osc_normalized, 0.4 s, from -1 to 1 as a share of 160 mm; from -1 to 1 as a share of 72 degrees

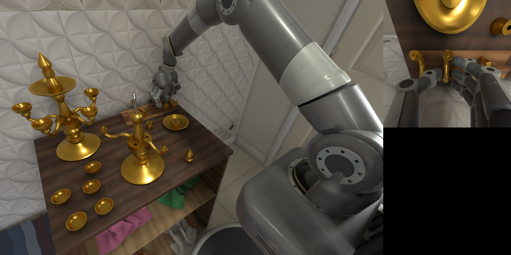R 781 -1 65, 17 11 -98, -1 99 11, 21, tips 0 -23 176, 30 21 178, 0 21 178, -30 21 178. Base. Camera 57 399 571, 59 -50 -63, -59 -80 8

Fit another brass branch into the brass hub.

[0.002, 0.001, -0.089, 0.000, 0.000, 0.000, 0.73, 0.000, 0.000, 0.000, 0.000, 0.000, 0.000, 0.000, 0.000, 0.000, 0.000, 0.000, 0.000, 0.000, 0.000, 0.000]
